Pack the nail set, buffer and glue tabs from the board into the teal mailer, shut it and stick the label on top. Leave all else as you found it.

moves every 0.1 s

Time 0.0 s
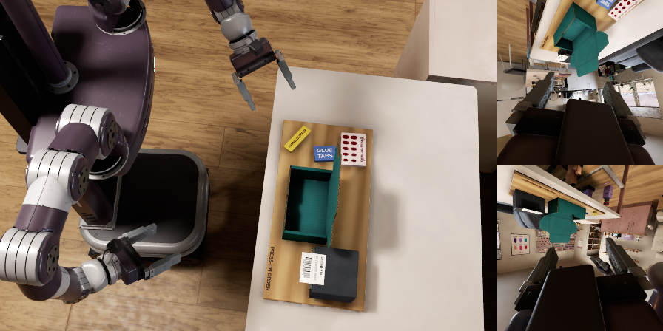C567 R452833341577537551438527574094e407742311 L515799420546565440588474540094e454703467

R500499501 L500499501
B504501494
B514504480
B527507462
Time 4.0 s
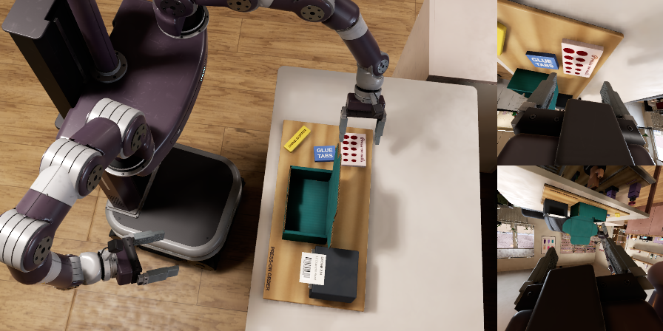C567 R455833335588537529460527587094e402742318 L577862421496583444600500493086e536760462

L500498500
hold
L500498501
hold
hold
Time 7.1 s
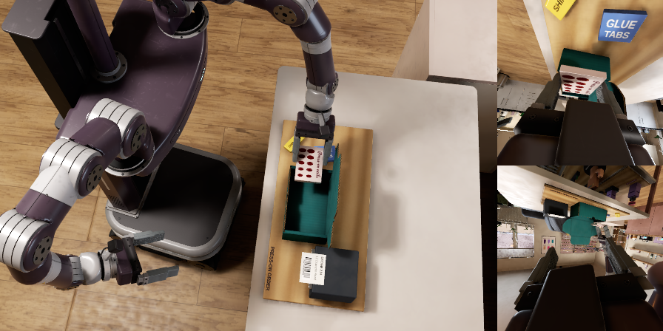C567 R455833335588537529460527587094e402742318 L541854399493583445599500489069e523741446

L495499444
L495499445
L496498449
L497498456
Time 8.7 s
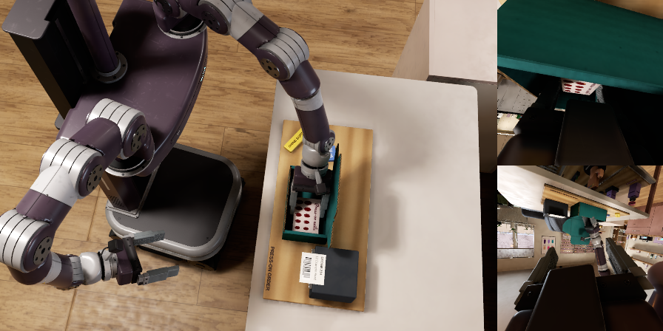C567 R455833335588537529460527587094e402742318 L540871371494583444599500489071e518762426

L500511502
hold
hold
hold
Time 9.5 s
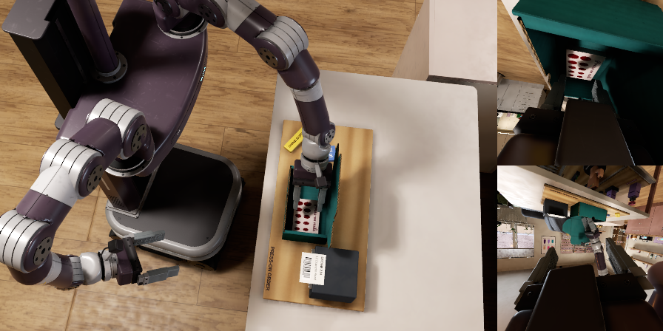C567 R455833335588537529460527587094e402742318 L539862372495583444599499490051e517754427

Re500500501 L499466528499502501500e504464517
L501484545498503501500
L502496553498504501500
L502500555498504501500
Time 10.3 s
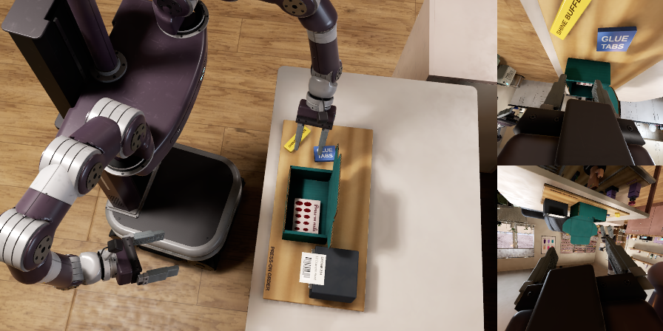C567 R455833335588537529460527587094e402742318 L540855412485580442597500475051e527743452

L495509535500518501500
L494509528500519500500
L494509523500519500500
L494509520500519500500
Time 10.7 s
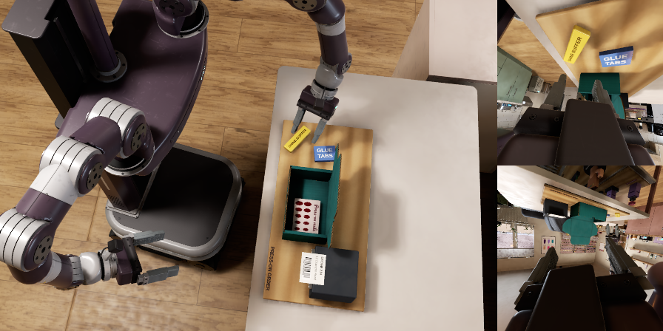C567 R455833335588537529460527587094e402742318 L538859424470580448586500449051e531748460

L493509519500519500500
L494508517500517500500
L496505511501510500500
hold
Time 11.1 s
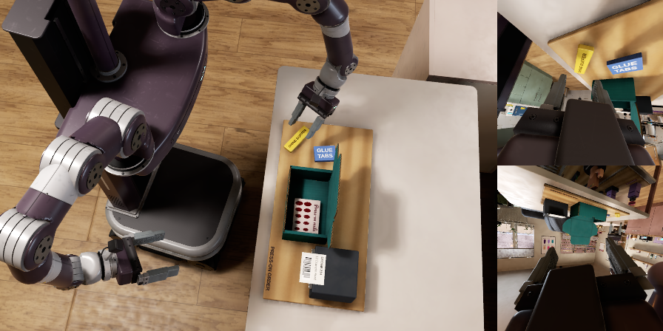C567 R455833335588537529460527587094e402742318 L537862429460580455575500434051e533752461

L499499501500501500500
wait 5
L499500501
hold
hold
hold
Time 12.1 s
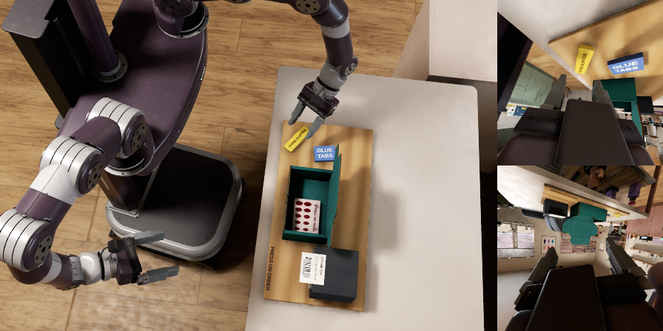C567 R455833335588537529460527587094e402742318 L536862429460580455574500433051e533753461

L496514497500499500500
L492527493
L492529493
L495522495
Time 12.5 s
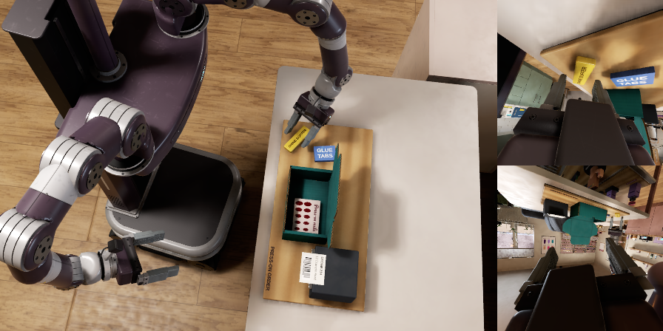C567 R455833335588537529460527587094e402742318 L534872426460580455575500434051e534760459

L497512498
hold
hold
L499500501500500500473
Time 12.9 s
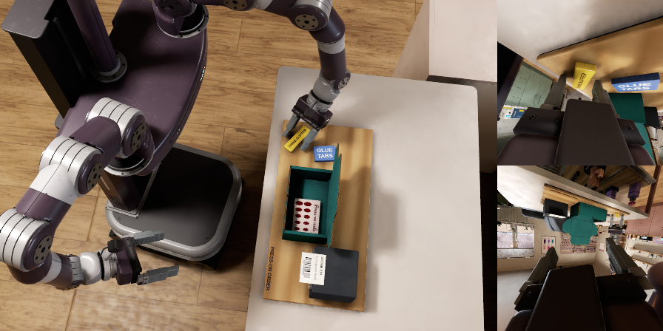C567 R455833335588537529460527587094e402742318 L533874426460580455575500434051e534763458

hold
hold
hold
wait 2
L501484502500499500500
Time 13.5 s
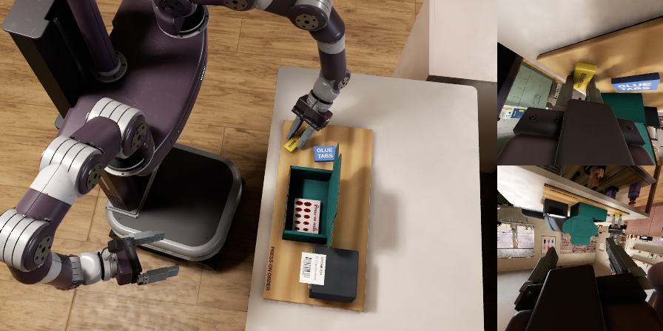C567 R455833335588537529460527587094e402742318 L533873426460580455575500434027e534763458

L502470503500497500500
L505467501500491500500
L508473498500485500500
L509480497500482500500
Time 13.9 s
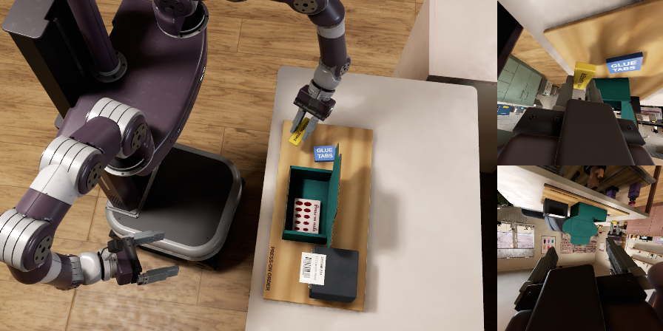C567 R455833335588537529460527587094e403742318 L536862426467580450583500444027e532751460

L509486496500481501500
L510490496500480500500
L509491495500480500500
L509491494500481500500
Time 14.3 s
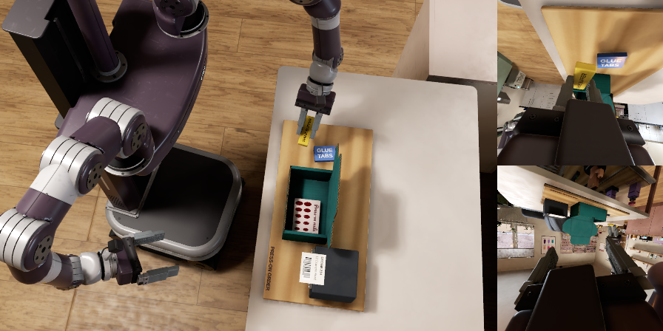C567 R455833335588537529460527587094e402742318 L540857423484580442596500474027e530745461

L508492491499481500500
L508492484499481500500
L507493476500483500500
L502495464500489500500
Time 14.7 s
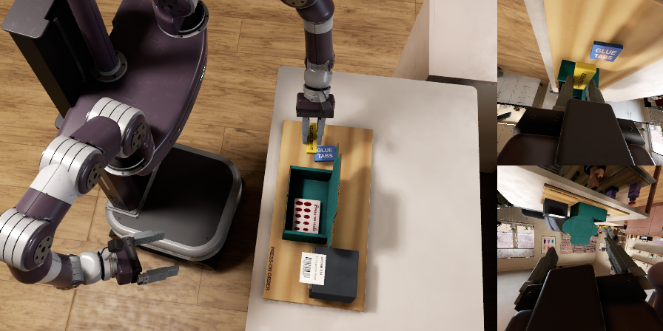C567 R455833335588537529460527587094e402742318 L543854414499580440600501499027e526742457

L498498452500495499500
L496499446
L496499445
L495499445
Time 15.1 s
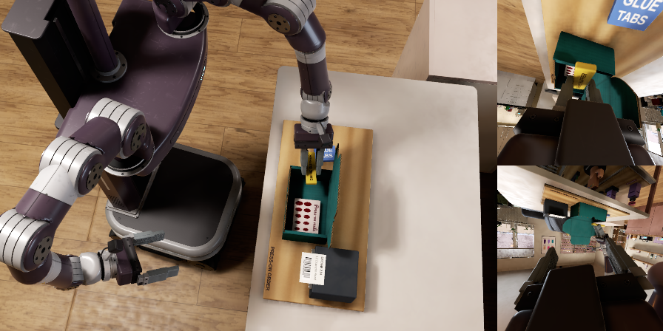C567 R455833335588537529460527587094e403742318 L541854391501580440600500502027e521743441

L495499446
L496499449
L497499456
L498498474
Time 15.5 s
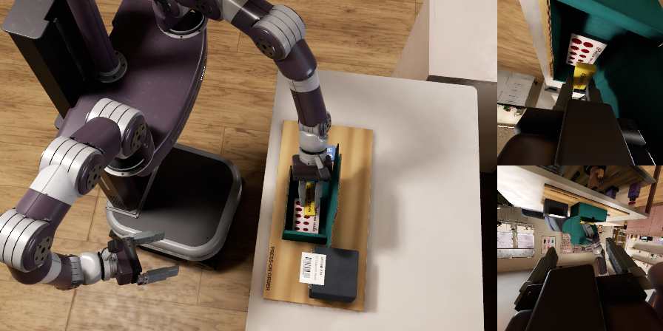C567 R455833335588537529460527587094e403742318 L540854371501580440600500502027e515747428

L499498491
hold
hold
hold
hold
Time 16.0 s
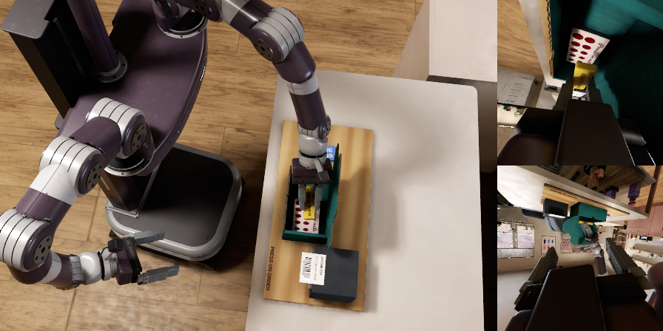C567 R455833335588537529460527587094e403742318 L539853370501580440600500501027e514747427

L502512501
L503524500
L503531500
L502530501
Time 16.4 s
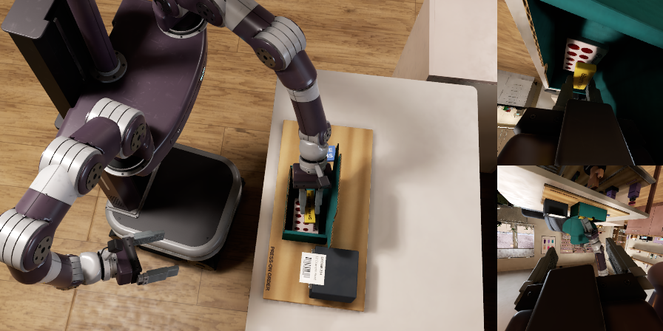C567 R455833335588537529460527587094e402742318 L541862369501580440600500501027e516755426

L501525501
L500518501500499500509
Re500501501 L499509502e503507496
hold
